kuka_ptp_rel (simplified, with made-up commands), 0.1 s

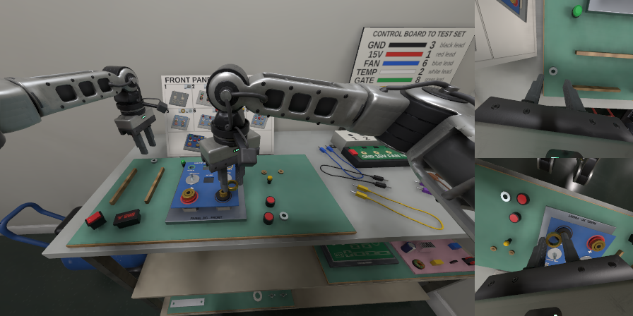R joints 96 16 -83 99 -83 97 -126, 389 -2 104, 0 0 -100, -49 87 0, 30. L joints 102 29 -108 49 -74 88 -81, 593 280 80, 0 0 -100, -99 16 0, 39. Torso joints 326. Base. Camera 127 -3 374, 80 -4 -60, -4 -100 0

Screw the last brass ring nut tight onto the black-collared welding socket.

R: PTP_REL {A1 -0.30, A2 -0.74, A3 -0.23, A4 -0.49, A5 -0.40, A6 -0.37, A7 -0.34}
R: GRIP(20.4)
